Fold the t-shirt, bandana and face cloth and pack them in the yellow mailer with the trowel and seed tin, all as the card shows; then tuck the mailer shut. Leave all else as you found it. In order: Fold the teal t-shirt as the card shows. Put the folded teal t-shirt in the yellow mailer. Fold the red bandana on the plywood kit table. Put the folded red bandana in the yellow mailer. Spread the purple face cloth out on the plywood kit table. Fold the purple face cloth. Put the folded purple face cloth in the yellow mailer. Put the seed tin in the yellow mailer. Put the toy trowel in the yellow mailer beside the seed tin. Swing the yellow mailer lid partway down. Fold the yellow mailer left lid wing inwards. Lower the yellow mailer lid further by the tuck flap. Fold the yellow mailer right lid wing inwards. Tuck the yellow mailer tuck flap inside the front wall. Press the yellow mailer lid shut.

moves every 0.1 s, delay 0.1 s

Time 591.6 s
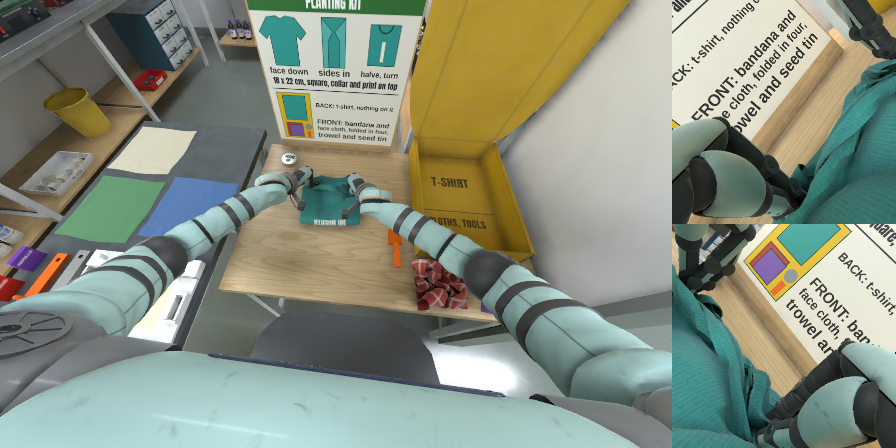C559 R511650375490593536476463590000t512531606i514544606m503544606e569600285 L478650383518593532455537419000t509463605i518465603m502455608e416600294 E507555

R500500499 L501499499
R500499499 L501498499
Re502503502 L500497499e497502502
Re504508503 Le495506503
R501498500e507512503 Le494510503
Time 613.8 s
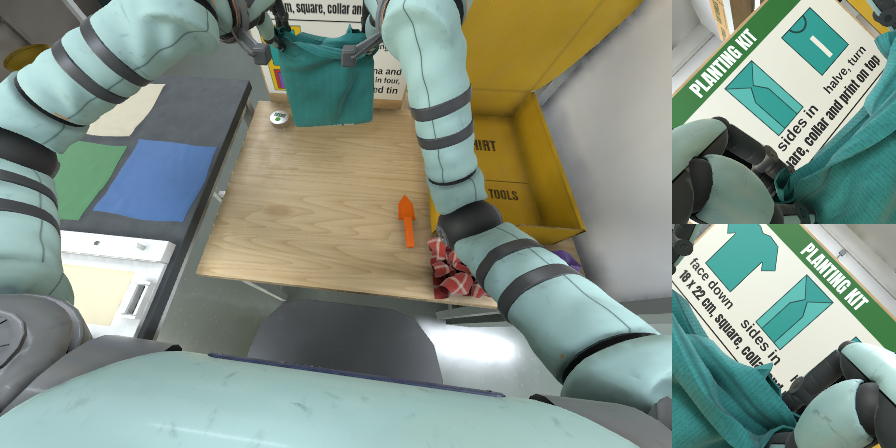C565 R513558370492587549486450586003t512525605i518540605m502540606e553586291 L475558375519587546467550420003t514472605i519455605m505458607e395552302 E507555

hold
hold
hold
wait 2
B500497496
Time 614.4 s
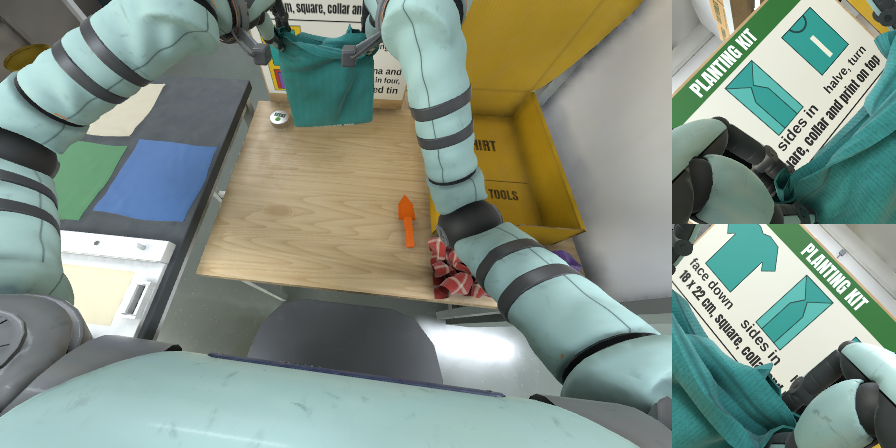C565 R513558370492587549486450586003t512525605i518540605m502540606e553586291 L475558375519587546467550420003t514472605i519455605m505458607e395552302 E507555

B500488483
B500476465
B500466452
B500462446
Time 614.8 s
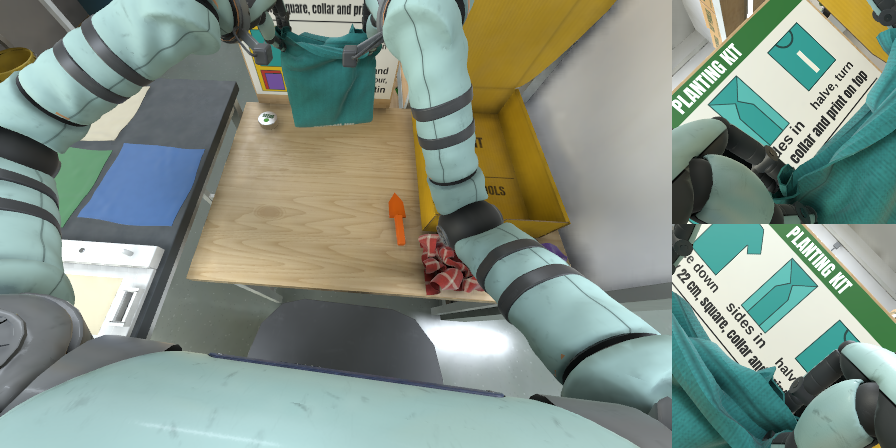C565 R514557370493587549486450586003t511525605i518540605m502540606e556586291 L476558375520587546467550420003t514472605i519455605m505458607e399552302 E507555

B500465450
B500474462
R491497497 B500487481
hold
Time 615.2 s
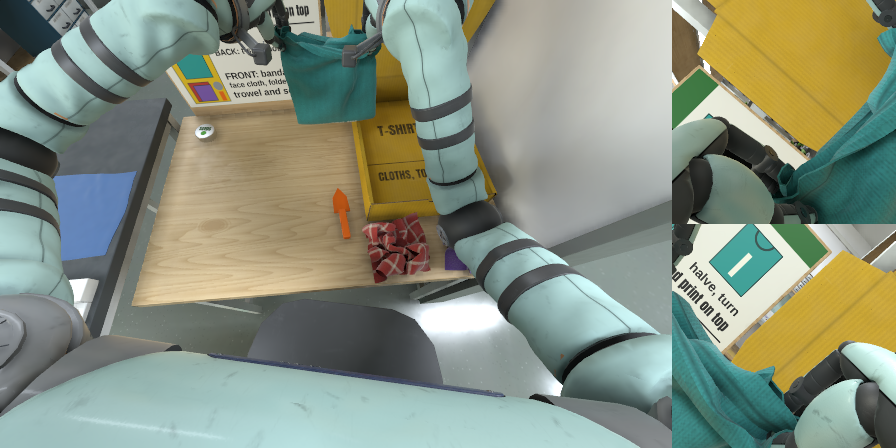C565 R513558370491587549487450586003t511525605i518540605m501540606e552585290 L474558374518587546466549420003t514472605i519455605m505458607e394552302 E507555

hold
hold
hold
hold
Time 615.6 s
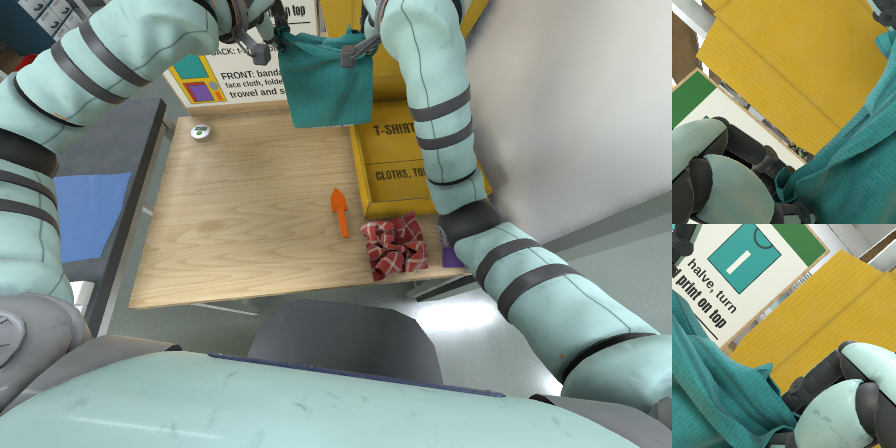C565 R513558370493587549486450586003t511525605i518540605m501541606e554586291 L475558375519587546467550420003t514472605i519455605m505458607e397552302 E507555

hold
hold
hold
hold
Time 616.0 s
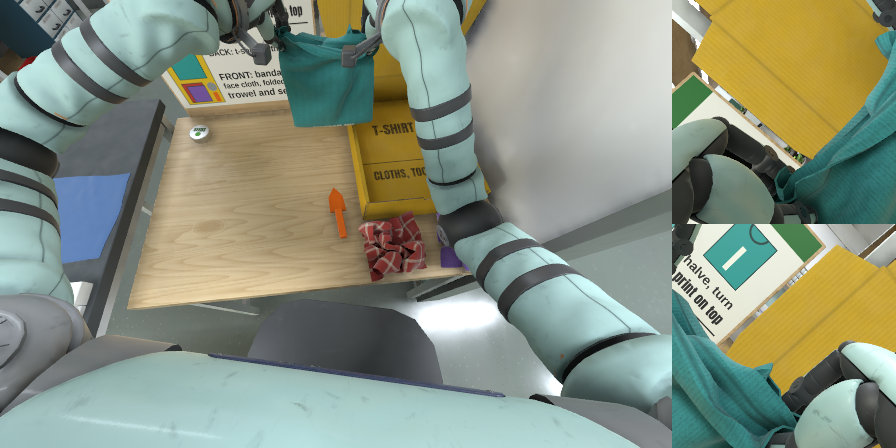C565 R513558370492587549486450586003t511525605i518540605m501541606e552586291 L475558375519587546467550420003t514472605i519455605m505458607e395552302 E507555

hold
hold
hold
hold
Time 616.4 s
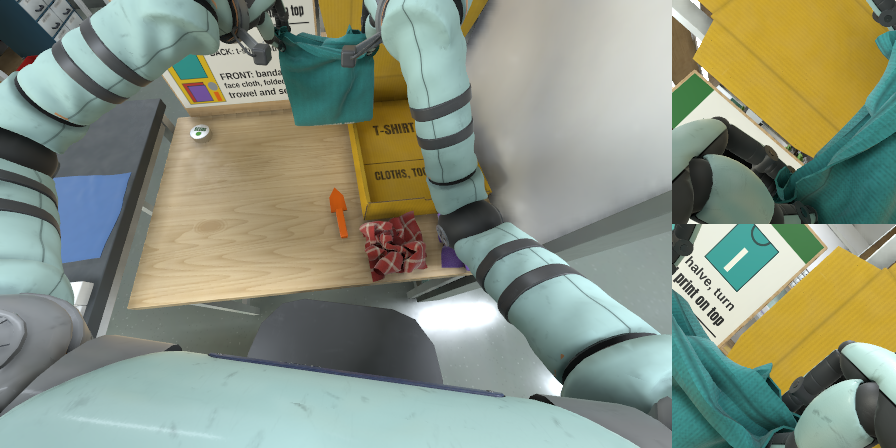C565 R513558370492587549486450586003t511525605i518540605m501541606e553586291 L475558375519587546467550420003t514472605i519455605m505458607e395552302 E507555

hold
hold
hold
hold
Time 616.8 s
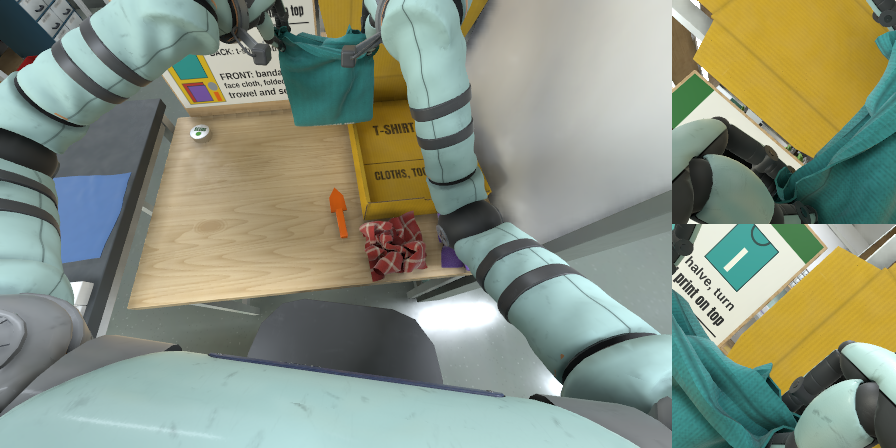C565 R513558370492587549486450586003t511525605i518540605m501541606e553586291 L475558375519587546467550420003t514472605i519455605m505458607e395552302 E507555

R505498500 L505498500
R508498502e513496503 L508497501
R511498504e518495505 L511497502501500500500
R513497505501499500500e519495504 L512497503
